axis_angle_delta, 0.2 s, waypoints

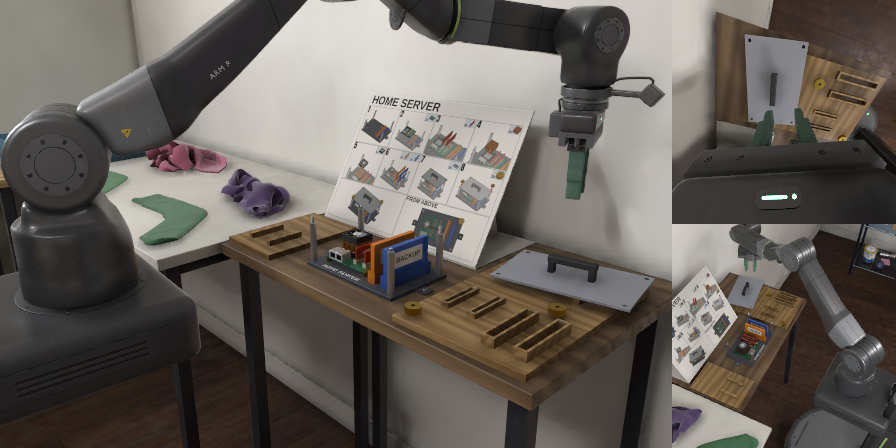R 718 -303 184, 0 1 -100, -91 -42 0, 29. Base. Camera -114 -820 446, 56 76 -32, 80 -60 -2

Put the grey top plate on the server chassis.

position: 2.8 0.4 -8.0; rotation: -0.03 -0.05 -1.00 7.5
base: 0.0 0.0 0.0
